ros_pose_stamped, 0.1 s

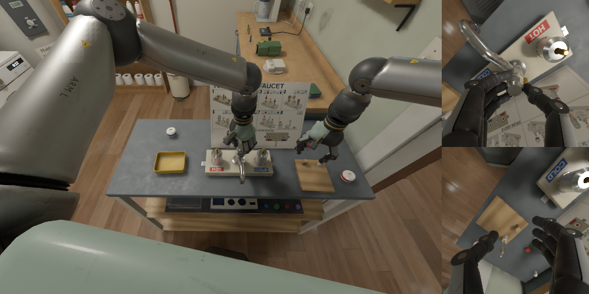R 543 -245 159, -1 0 -100, 56 83 0, 59, tips 0 -39 145, 23 37 146, 0 38 147, -23 37 147. L 544 16 131, 0 -4 -100, 53 85 -4, 26, tips 0 22 145, 23 -14 145, 0 -22 147, -23 -15 146. Base. Head 11 53. Camera 130 13 678, 59 12 -80, 19 -98 0
right_pose: {position: {x: 0.5435, y: -0.2455, z: 0.1591}, orientation: {x: -0.292, y: -0.956, z: -0.001, w: 0.004}}
right_gripper: {position: 0.0589}
right_thumb: {thumb_x: 0.0000, thumb_y: -0.0390, thumb_z: 0.1451}
right_index: {index_x: 0.0230, index_y: 0.0373, index_z: 0.1465}
right_middle: {middle_x: 0.0000, middle_y: 0.0376, middle_z: 0.1468}
right_ring: {ring_x: -0.0230, ring_y: 0.0370, ring_z: 0.1467}
left_pose: {position: {x: 0.5441, y: 0.0158, z: 0.1308}, orientation: {x: 0.276, y: 0.961, z: -0.021, w: 0.004}}
left_gripper: {position: 0.0256}
left_thumb: {thumb_x: 0.0000, thumb_y: 0.0217, thumb_z: 0.1450}
left_index: {index_x: 0.0230, index_y: -0.0142, index_z: 0.1453}
left_middle: {middle_x: 0.0000, middle_y: -0.0216, middle_z: 0.1470}
left_ring: {ring_x: -0.0230, ring_y: -0.0151, ring_z: 0.1459}
base: {forward: 0.0000, left: 0.0000, turn_left: 0.000}
head: {pan: 0.193, tilt: 0.926}

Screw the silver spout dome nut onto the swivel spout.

right_pose: {position: {x: 0.5434, y: -0.2453, z: 0.1593}, orientation: {x: -0.292, y: -0.956, z: 0.000, w: 0.003}}
right_gripper: {position: 0.0592}
right_thumb: {thumb_x: 0.0000, thumb_y: -0.0386, thumb_z: 0.1451}
right_index: {index_x: 0.0230, index_y: 0.0377, index_z: 0.1465}
right_middle: {middle_x: 0.0000, middle_y: 0.0375, middle_z: 0.1463}
right_ring: {ring_x: -0.0230, ring_y: 0.0376, ring_z: 0.1467}
left_pose: {position: {x: 0.5441, y: 0.0149, z: 0.1303}, orientation: {x: 0.501, y: 0.865, z: -0.016, w: -0.001}}
left_gripper: {position: 0.0107}
left_thumb: {thumb_x: 0.0000, thumb_y: 0.0146, thumb_z: 0.1430}
left_index: {index_x: 0.0230, index_y: -0.0135, index_z: 0.1447}
left_middle: {middle_x: 0.0000, middle_y: -0.0114, middle_z: 0.1442}
left_ring: {ring_x: -0.0230, ring_y: -0.0143, ring_z: 0.1452}
